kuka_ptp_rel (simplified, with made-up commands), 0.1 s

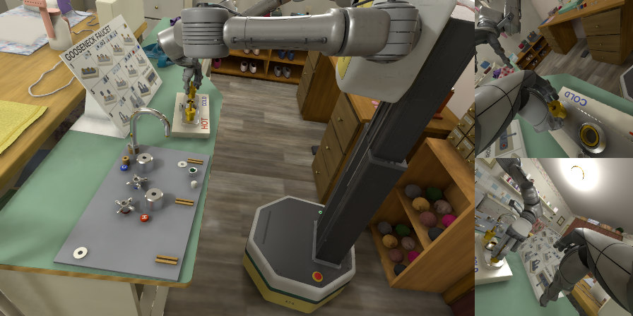R joints 58 66 -86 87 20 31 53, 698 -209 1031, 27 55 -79, 35 70 62, 104, tips 9 -10 133, 25 112 135, 6 113 135, -11 113 131. L joints 79 32 -88 84 113 -43 -47, 629 -32 923, 0 1 -100, 16 99 1, 40, tips 14 -21 134, 26 -77 135, 7 -78 135, -11 -46 62. Torso joints 811. Base. Camera 265 935 1479, 11 -75 -66, -96 -25 12

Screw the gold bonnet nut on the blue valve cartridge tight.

R: PTP_REL {A1 0.00, A2 0.00, A3 0.01, A4 0.06, A5 -0.01, A6 -0.08, A7 -0.01}
L: PTP_REL {A1 1.23, A2 0.73, A3 -2.93, A4 2.41, A5 -3.43, A6 4.44, A7 7.23}
L: GRIP(39.8)
L: SET_ring({ring_x 0.0, ring_y 0.8, ring_z 1.3})
